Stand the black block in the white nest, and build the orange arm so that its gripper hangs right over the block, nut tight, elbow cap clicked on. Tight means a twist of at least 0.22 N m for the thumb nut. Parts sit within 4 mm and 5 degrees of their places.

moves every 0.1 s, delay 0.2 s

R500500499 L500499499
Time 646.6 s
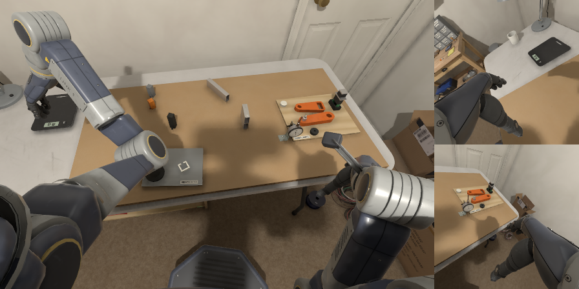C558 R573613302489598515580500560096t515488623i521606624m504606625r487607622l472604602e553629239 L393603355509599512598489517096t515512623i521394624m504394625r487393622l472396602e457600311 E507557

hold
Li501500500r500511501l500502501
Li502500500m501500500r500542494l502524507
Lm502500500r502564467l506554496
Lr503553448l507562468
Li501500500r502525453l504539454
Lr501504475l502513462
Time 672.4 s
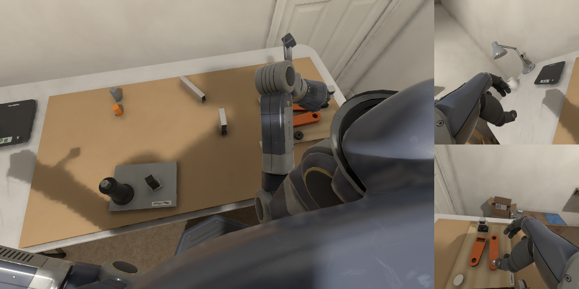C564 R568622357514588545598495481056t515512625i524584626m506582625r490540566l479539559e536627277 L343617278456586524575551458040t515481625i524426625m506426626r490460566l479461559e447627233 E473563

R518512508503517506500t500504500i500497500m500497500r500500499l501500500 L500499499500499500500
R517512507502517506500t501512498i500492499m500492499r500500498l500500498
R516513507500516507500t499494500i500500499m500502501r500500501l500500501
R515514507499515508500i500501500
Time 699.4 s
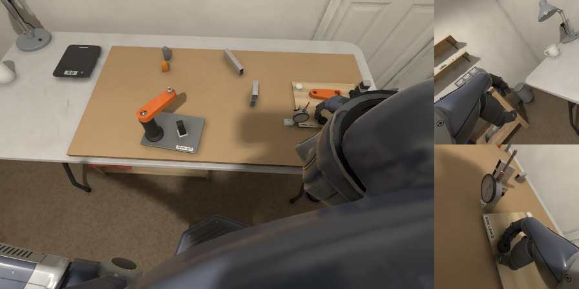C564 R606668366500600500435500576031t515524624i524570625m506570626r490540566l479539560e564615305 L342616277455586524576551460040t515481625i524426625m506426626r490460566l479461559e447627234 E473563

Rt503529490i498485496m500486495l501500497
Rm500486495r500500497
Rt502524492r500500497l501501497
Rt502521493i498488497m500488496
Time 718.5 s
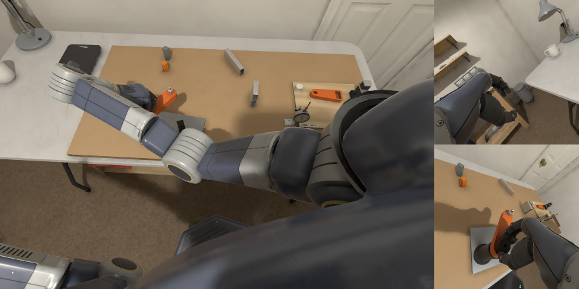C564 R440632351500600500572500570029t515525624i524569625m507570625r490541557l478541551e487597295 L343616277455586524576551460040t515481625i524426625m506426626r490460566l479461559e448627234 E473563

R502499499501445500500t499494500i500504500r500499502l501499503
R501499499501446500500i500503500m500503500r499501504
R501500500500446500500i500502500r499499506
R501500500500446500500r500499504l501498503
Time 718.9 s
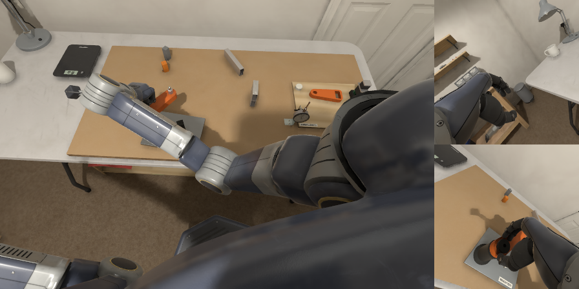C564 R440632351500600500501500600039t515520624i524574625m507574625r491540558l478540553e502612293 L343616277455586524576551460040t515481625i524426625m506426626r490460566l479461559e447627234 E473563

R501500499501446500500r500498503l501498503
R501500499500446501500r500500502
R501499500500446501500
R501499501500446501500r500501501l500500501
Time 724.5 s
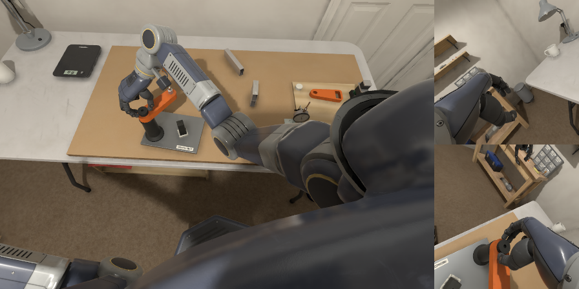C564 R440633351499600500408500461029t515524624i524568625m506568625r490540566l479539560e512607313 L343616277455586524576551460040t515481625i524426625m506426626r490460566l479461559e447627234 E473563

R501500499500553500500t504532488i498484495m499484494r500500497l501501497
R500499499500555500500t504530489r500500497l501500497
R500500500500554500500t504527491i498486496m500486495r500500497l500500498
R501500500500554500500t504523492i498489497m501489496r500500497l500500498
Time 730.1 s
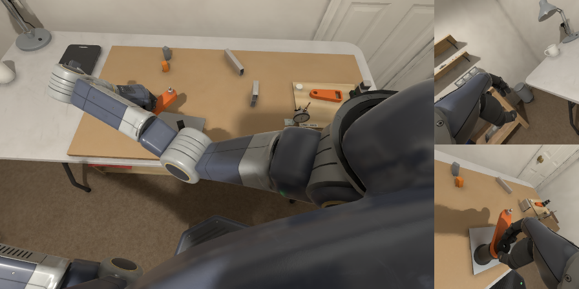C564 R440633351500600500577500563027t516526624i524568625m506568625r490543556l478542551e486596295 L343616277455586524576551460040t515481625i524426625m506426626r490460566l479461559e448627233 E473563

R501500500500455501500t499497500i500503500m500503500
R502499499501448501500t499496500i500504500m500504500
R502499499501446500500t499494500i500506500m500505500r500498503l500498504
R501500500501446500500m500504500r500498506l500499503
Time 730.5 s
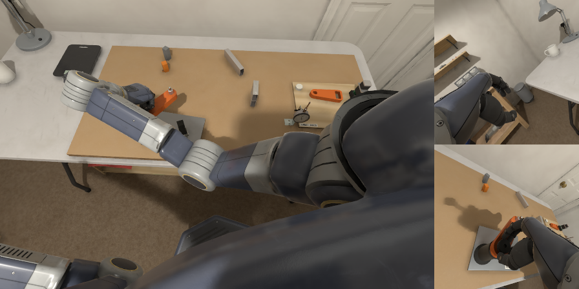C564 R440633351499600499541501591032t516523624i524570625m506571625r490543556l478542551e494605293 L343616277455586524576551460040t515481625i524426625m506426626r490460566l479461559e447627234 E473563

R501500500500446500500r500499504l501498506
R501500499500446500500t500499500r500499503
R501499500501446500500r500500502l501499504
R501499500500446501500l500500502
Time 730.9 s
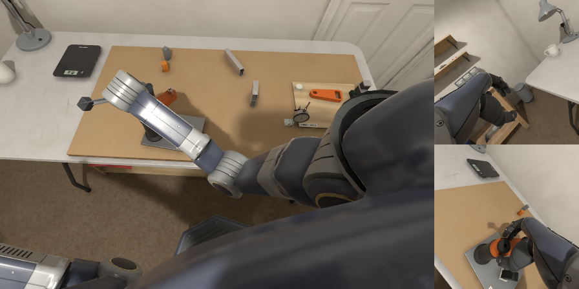C564 R440633351500600500452501588042t515518624i524576625m506575625r490541561l479539557e512618292 L342616277455586524576551460040t515481625i524426625m506426626r490460566l479461559e447627234 E473563

R501500500500446501500r500500502l500500502
R501500501500447501500r500500502
R501499500500446500500r500499503
R501499500499446500500t500506500i500497500m500498500
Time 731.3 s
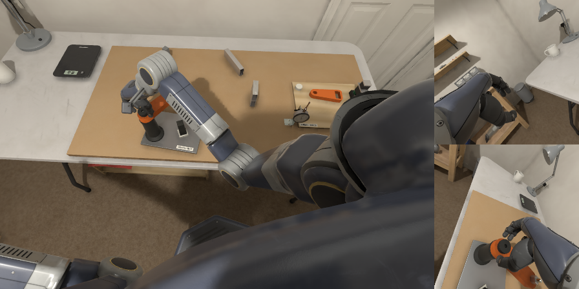C564 R440633351500600501403500526043t515518624i524576625m506575625r490541564l479539559e516616300 L342616277455586524576551460040t515481625i524426625m506426626r490460566l479461559e447627234 E473563

R501499500499450500500t500503500m500497500
R502499500499467501500t500507499i500496500
R502499500499487501500t501516496i499492498m500492498r500500498l500500498
R501499498500498500500t500504500i500495500m500496500r500500501l500500501
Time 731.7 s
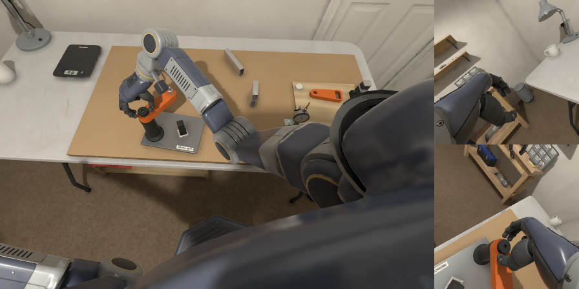C564 R440633351500600501408500462037t515521624i524573625m506573625r490540566l479539559e513609311 L342616277455586524576551460040t515481625i524426625m506426626r490460566l479461559e447627234 E473563

R501499498500502500500t500496501m500496501r500500501l500500501
R500499499500504500500t501504500i500499500m500499500r500500501l500500501
R501499499500508500500t503522494i499492498m500492497r500501498l500500498
R501500499500525500500t504536486i498485495m499485493r500500497l501500497
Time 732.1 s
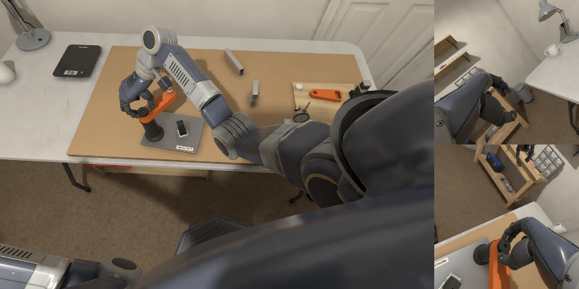C564 R440633351499600500409499458030t515523624i524569625m506569625r490540566l479539560e512607313 L342616277455586524576551460040t515481625i524426625m506426626r490460566l479461559e447627234 E473563

R501500499499543500500t504535486i498484495m499485494r500500497
R500499499499552500500i498483495m499484494r500500497l501501497
R500499499500555500500t503531488r500500497
R500499499500555500500t503528489i498485495m500486495r500500497l500500498
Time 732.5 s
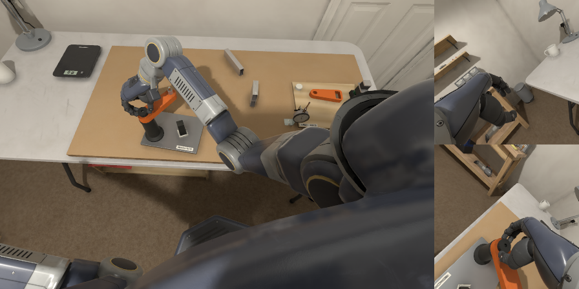C564 R440633351500600500400500503025t515528624i524568625m505568624r490540563l479539557e515613306 L342616277455586524576551460040t515481625i524426625m506426626r490460566l479461559e447627233 E473563

R500499499500555500500t503524492i498488497m501489497r500500497l500500498
R500499500500555500500t503520494i498491498m501491497l500500498
R501499500501554500500t502517495i499492498m501492498r500501497l500501498
R501499500501555500500t502514496i499493498m500493498l500501498
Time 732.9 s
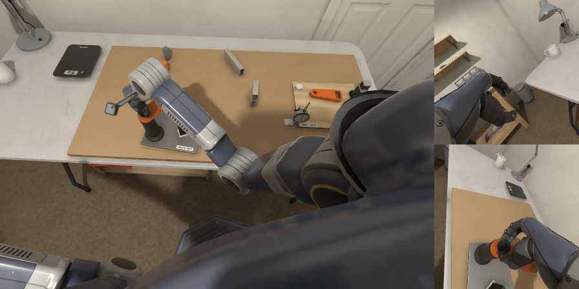C564 R440633351500600499434500575025t514527624i524568625m506568625r491540560l479540554e516619295 L342616277455586524576551460040t515481625i524426625m506426626r490460566l479461559e447627234 E473563

R501500500500555500500t501512497i499494498m500494498l500501498
R501499500500555500500t502511497r499501499
R501499500499555499500t502515496i498493498m500493497l500501499
R501499500499554499500t503519494i498491498m499491497r499501499
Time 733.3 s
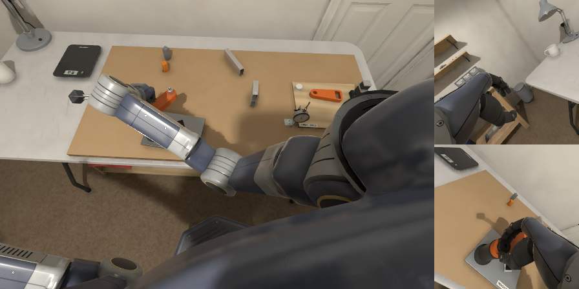C564 R440633351499600500510500600026t515526624i524568625m506568625r491541557l478541552e505614292 L342616277455586524576551460040t515481625i524426625m506426626r490460566l479461559e447627234 E473563

R502499499500550500500t502516496i499492499m500493498
R502499499501529500500t501505499i500498500m500498500
R502499499500503500500t500499500i500501500m501501500r500500501l500499500
R502499500500476500500t500497500i500502499m500502500
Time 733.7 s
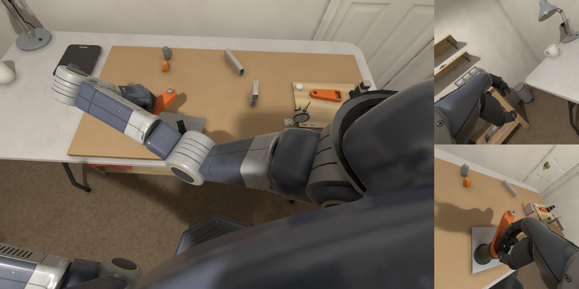C564 R440633351499600500575500566026t515526624i524568625m506568625r490542556l478542551e488599295 L343617277455586524576551460040t515481625i524426625m506426626r490460566l479461559e448627234 E473563

R502500500500456500500t499496500i500503500m500504500
R502500499500448500500t499496500i500505500m500505500
R501499499500446500500t499494500m500505500r500498503l500500503
R501499500501446500500t500496500i500504500m500504500r501497504l501499503
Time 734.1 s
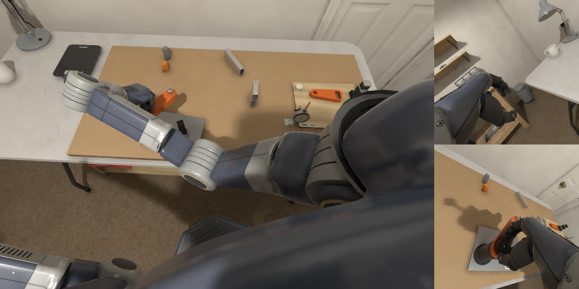C564 R440633351500600500541500591033t515523624i524570625m506571625r490542557l478541551e494605293 L343616277455586524576551460040t515481625i524426625m506426626r490460566l479461559e447627234 E473563

R501500500501446500500r500499506l501499506
R501500499500446500500
R501499499500446501500r500500503l500499504
R502499500500447501500r500500502l500499502
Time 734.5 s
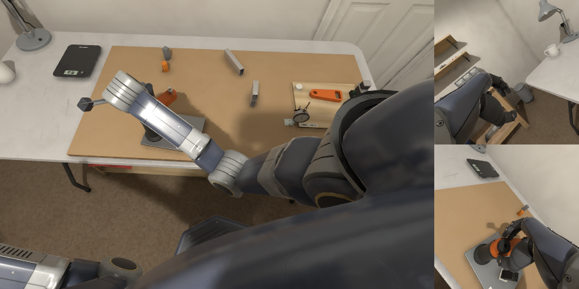C564 R440633351500600500461500592042t515518624i524575625m506576625r490540562l478540556e510617292 L342616277455586524576551460040t515481625i524426625m506426626r490460566l479461559e447627234 E473563

R502500501500447500500r500500502l500500502
R501500501500446500500
R501499500499446501500i500501500
R501499499499446501500t501506500i499498500m500498500l501500500
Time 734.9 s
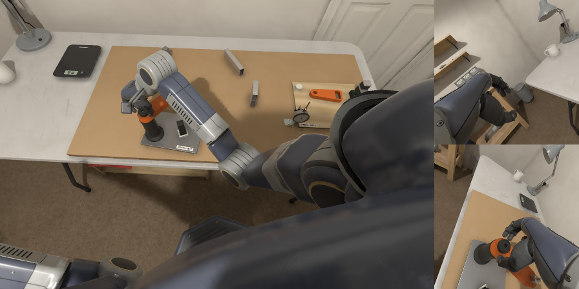C564 R440633351501600501403500526042t515518624i524575625m506576625r490540565l478539559e516616300 L342616277455586524576551460040t515481625i524426625m506426626r490460566l479461559e447627234 E473563

R501499500500449500500t500503500m500497500
R501499500499467500500t501507499i499497500
R501499499499487500500t501517496i499491499m500492498r500500497l500500498
R502499498500498500500t500503500i500496500m500496500r500500501l500500501
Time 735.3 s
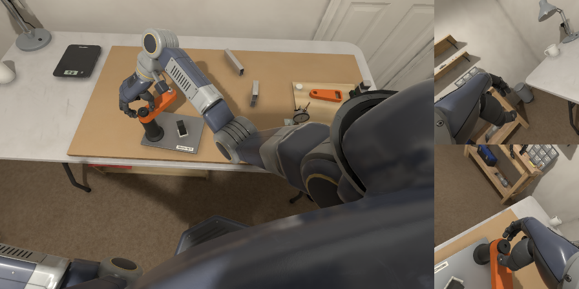C564 R440633351500600501408500462037t515522624i523574625m506574625r490540566l479539559e513609311 L342616277455586524576551460040t515481625i524426625m506426626r490460566l479461559e447627234 E473563

R501499499500502500500t500496501i501497501m500496501r500500501l500500501
R500499499499504500500t500503500i500499500m500499500l500500501
R501499499500508500500t502521494i499491498m499492497r500501498l500500498
R501500500500525500500t503535487i498485495m499486494r500500497e505516481
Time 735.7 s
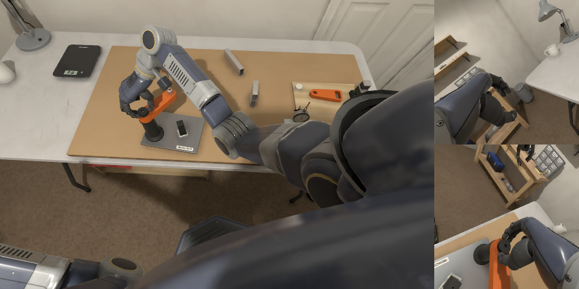C564 R440633351500600500409500458031t515523624i524569625m506569625r490540566l479539560e512607313 L342616277455586524576551460040t515481625i524426625m506426626r490460566l479461559e447627234 E473563

R501500499500544500500t503525492i499489497m499489496l501500497
R500499499500553500500t503526491i499488497m500488496r500500497
R500499499500554500500t504528490i498487496m500487495r500500497l501501497
R500499500500554501500t504532488i498483495m500483494
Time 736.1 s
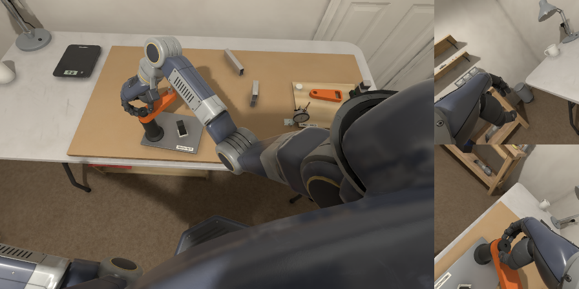C564 R440633351500600500400500504025t514527623i524567625m505568624r490540563l479539557e514613305 L342616277455586524576551460040t515481625i524426625m506426626r490460566l479461559e447627234 E473563

R500499500500555501500t504529490i498484496m500484495r500500497l500500498
R501499500500555500500t504526491i498486496m500486496l500500498
R501500500500554499500t504523493i498489497m500490497r500501497l500500498
R501500500500554499500t503517495i498492497m500492497l500501498
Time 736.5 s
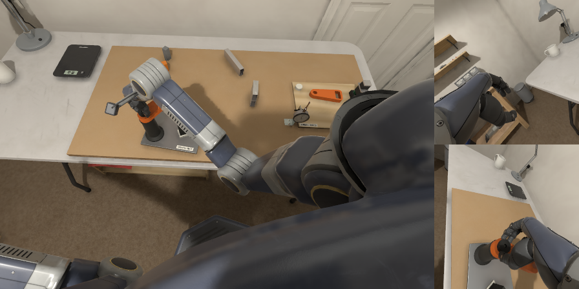C564 R440633351499600499434500575025t514527624i524567625m506568625r490540560l479540554e515619294 L342616277455586524576551460040t515481625i524426625m506426626r490460566l479461559e447627234 E473563

R501500500500555500500t502513497i498494498m500494498r500501498l500501498
R501500500500555500500t502510498i499496499m500496499r500501498
R501500499500554499500t502509498l500501499
R501500499500554499500t502513497i499494499m500494498r499501499
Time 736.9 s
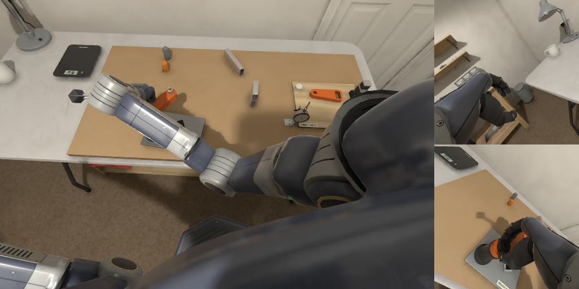C564 R440633351499600499510501599026t515526624i524567625m506568625r490541557l478541552e505614292 L342616277455586524576551460040t515481625i524426625m506426626r490460566l479461559e447627234 E473563

R502499499500550500500t502515496i498493498m500493498r499502499
R502499499500531500500t502517495i498492498m500492497
R502499499500511500500
Rt502514497m500493498
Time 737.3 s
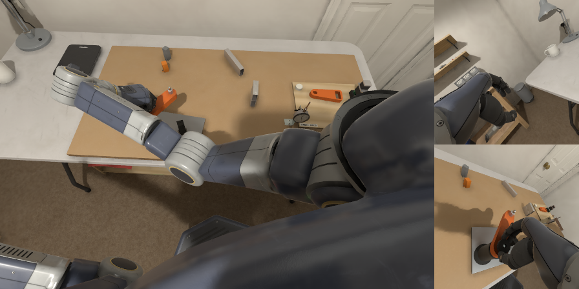C564 R440633351500600500575500566026t515526624i524567625m506568625r490542556l478542551e488599294 L343617277455586524576551460040t515481625i524426625m506426626r490460566l479461559e448627234 E473563

Rt502512497i499494498m500494498
Rt501510498i499495499m500495499
R501500499500498500500t500504499i500498499m500499499
R501500500500492500500t499500500i500501500m500501500
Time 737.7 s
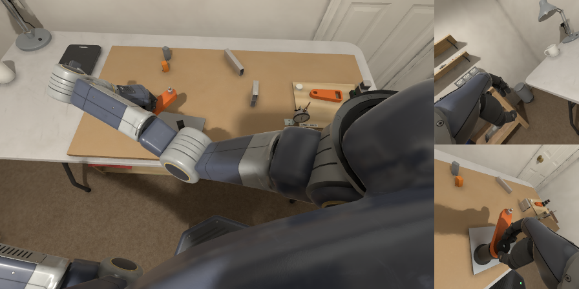C564 R440633351500600500578500562026t516526624i524568625m506567625r490543556l478542551e486596295 L343616277455586524576551460040t515481625i524426625m506426626r490460566l479461559e447627234 E473563

R502500500500474501500t499498500i500502500m500502500
R502500500500456501500t499497500i500503500m500503500
R502500500500448500500t500496500i500504500m500504500
R501499499501446500500t500494500i500505500m500506500r500498504l501498502
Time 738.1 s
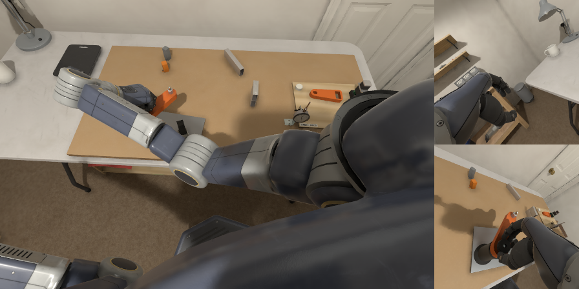C564 R440633351499600500558501581030t516524624i524570625m506570625r490543556l478542551e490601294 L343616277455586524576551460040t515481625i524426625m506426626r490460566l479461559e448627234 E473563

R501499499501446500500t500495500i500504500r500499504l501498505
R501499499500446500500r500498507l500499504
R501500500500446500500r500500504l500499503
R502500500501446501500
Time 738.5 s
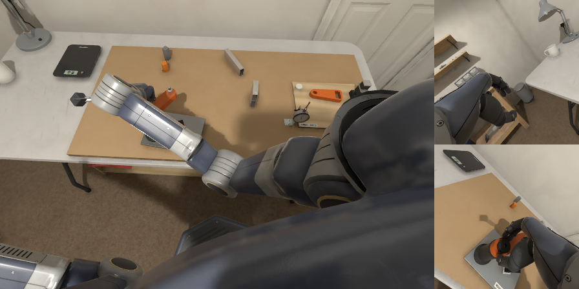C564 R440633351500600500481500598041t515519624i524575625m506575625r490542559l479540554e506615292 L342616277455586524576551460040t515481625i524426625m506426626r490460566l479461559e447627234 E473563

R502499500500446501500r500500502l500500502
R501499500500447500500r500500502l500500502
R501499501500447500500r500500502
R501500500500446500500r500499502l501500502
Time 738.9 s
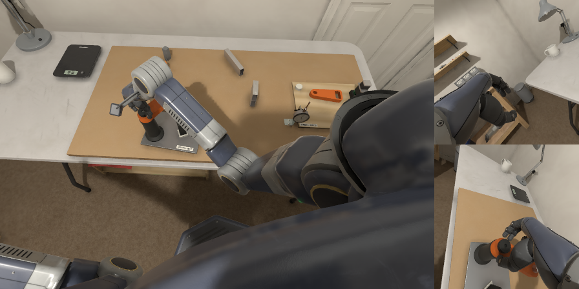C564 R440633351500600500415500553042t515518624i524575625m506576625r490541563l478539557e516619295 L342616277455586524576551460040t515481625i524426625m506426626r490460566l479461559e447627234 E473563

R501500500499445501500t500506500i500498500m500497500
R501499500499449501500t500503500
R501498500499468500500t500507499i500497500m500497499
R502499500499487500500t501516497i499491499m500492498r500500497l500500498
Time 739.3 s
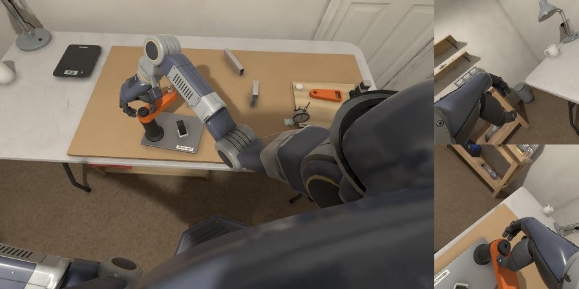C564 R440634351499600501406500467037t515521624i524574625m506574625r490540566l479539559e513609311 L342616277455586524576551460040t515481625i524426625m506426626r490460566l479461559e447627234 E473563

R502500499500498500500t500503500i500496500m500496500r500500501l500500501
R501499498500502500500t500496501i500496501m500497501r500500501
R500499498500504500500t500505499i500497500m500499500r500500501l500500501
R500500499500508500500t502524493i499490497m500491497r500501498l500500498
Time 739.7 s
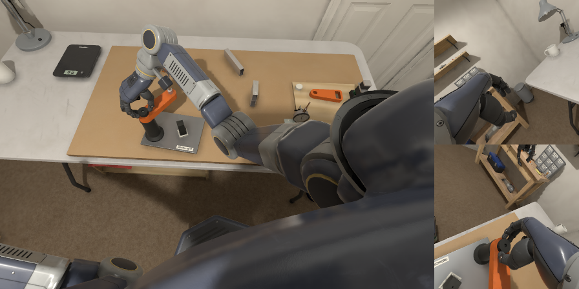C564 R440634351499600500410500457029t515525624i524570625m506570625r490540565l479539559e512606313 L342616277455586524576551460040t515481625i524426625m506426626r490460566l479461559e447627234 E473563

R501500500500525500500t504537485i498484494m500485493r500500497l501500497
R501499499500543500500t504535486r500500497
R500499499500553500500i498484495m499484494r500500497l501501498
R500499500500555501500t504531488r500500497l501500498
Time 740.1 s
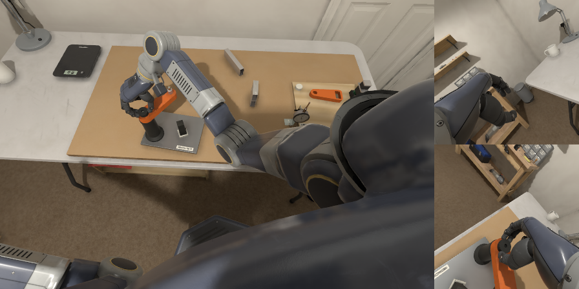C564 R440634351500600500401500483025t515527623i524567625m507568624r490540564l479539557e513610309 L342616277455586524576551460040t515481625i524426625m506426626r490460566l479461559e447627234 E473563

R500499500500554501500t504529489i498486496m499485495r500500497l500500498
R501499500500554500500t503525492i498488497m500488497r500500497l500500498
R501499500500554500500t503521494i498491498m500490497l500500498
R501499500500554500500t502517495i498492498m499492497r500501497l500501498
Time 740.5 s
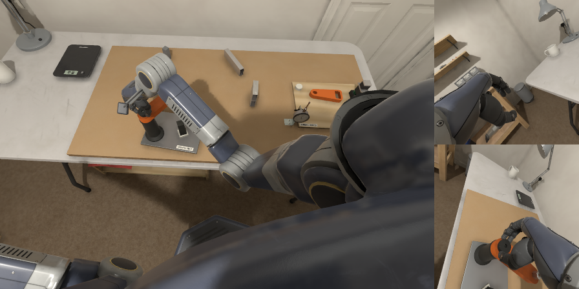C564 R440634351500600499420500560025t515527624i524567625m506568624r490540560l479540555e517618297 L342616277455586524576551460040t515481625i524426625m506426626r490460566l479461559e447627234 E473563

R501500500500554500500t502514497i498494499m499493498l500501498
R501500500500555500500t502511497i499495499m500494498l500501498
R502499500500555500500t502512497i499494498r500501499
R502499500500554500500t502514497i499493498m500493498l500501499
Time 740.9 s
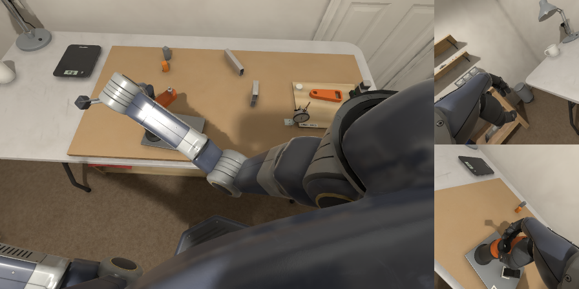C564 R440634351499600500500500600027t515526624i524568625m506569625r490541557l478541552e505614292 L342616277455586524576551460040t515481625i524426625m506426626r490460566l479461559e447627234 E473563

R502499500499554500500t501517496i499492498m499492498r500501499
R502499500499550500500t501512497i499495499m499494498
R502499499500529499500t500504499i500498500m500498500
R502499499500504500500t500499500i500501500m501501500r500499501l500499500
